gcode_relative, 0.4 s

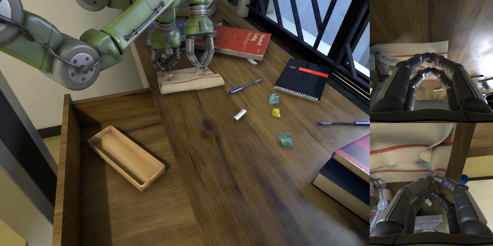R 426 105 831, 2 26 -97, -100 8 0, 0, tips 18 -4 148, 18 11 148, -18 5 149, -18 -6 148. L 541 69 833, -3 -37 -93, 100 -8 0, 0, tips 18 3 147, 18 -8 148, -18 -5 148, -18 5 148. Base. Camera 265 -617 1256, 22 69 -69, 95 -30 0

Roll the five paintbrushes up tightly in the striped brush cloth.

T1 G91 G1 X-0.3 Y-0.9 Z0.6
T1 M100 (thumb) 0.0 -3.0 2.0
T1 M100 (index) 0.0 3.0 2.0
T1 M100 (middle) 0.0 4.0 2.0
T1 M100 (ring) 0.0 -3.0 2.0
T2 G91 G1 X0.1 Y-0.7 Z1.7
T2 M100 (thumb) -0.1 12.4 4.8
T2 M100 (index) 0.0 -14.0 6.8
T2 M100 (middle) 0.0 -18.5 7.8
T2 M100 (ring) 0.0 18.6 7.8
